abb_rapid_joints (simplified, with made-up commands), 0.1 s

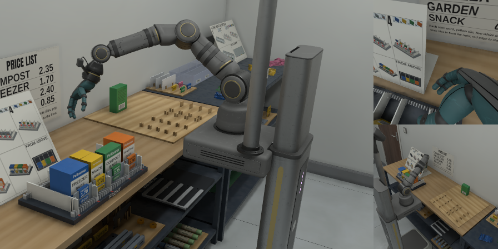R joints 3 48 48 75 -21 48 65, 505 340 206, -42 61 -67, 81 -8 -58, 51, tips 12 8 105, 18 71 105, 3 71 105. Torso joints 579. Base. Camera -457 1504 757, 40 -84 -36, -89 -45 6
MoveAbsJ [2.6,48.2,48.4,74.9,-21.0,47.9,65.3], v10, fine, tool0;
g_MoveTo 50.6;
Set_thumb [12.5,7.9,104.5];
Set_index [18.0,71.0,105.0];
Set_middle [3.5,71.3,105.0];
Set_torso [578.7];
Set_base [0.0,0.0,0.0];

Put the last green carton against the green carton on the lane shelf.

MoveAbsJ [11.7,53.3,51.7,70.3,-21.7,46.2,51.7], v400, fine, tool0;
g_MoveTo 51.0;
Set_thumb [12.6,7.7,104.5];
Set_index [17.9,71.2,105.0];
Set_middle [3.5,71.5,105.0];
